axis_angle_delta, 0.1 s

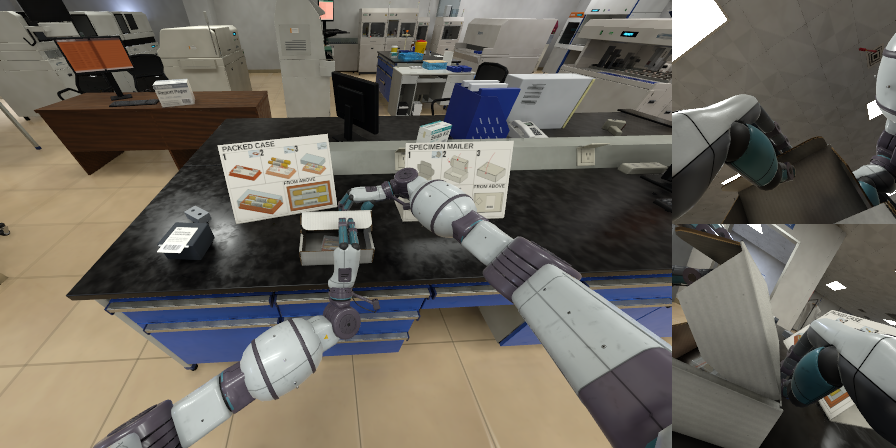R 852 -103 57, -3 51 -86, 10 86 51, 0, tips 21 50 152, 30 65 154, 6 63 154. L 685 -84 166, 98 -8 15, 15 -2 -99, 13, tips 21 -37 154, 30 -70 157, 6 -71 155. Base. Camera 197 -7 623, 74 -6 -67, -9 -100 0

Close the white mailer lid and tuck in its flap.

right position: -0.1 0.0 -0.1; rotation: -0.30 -0.14 0.94 0.1; thumb: 0.1 0.2 0.0; index: 0.0 -0.2 -0.1; middle: 0.0 0.0 0.0
left position: 0.2 0.1 -0.2; rotation: 0.27 0.89 0.38 0.2; gripper: 2.0; thumb: -0.3 1.0 0.0; index: 0.0 0.2 -0.1; middle: 0.0 0.2 0.0
base: 0.0 0.0 0.0
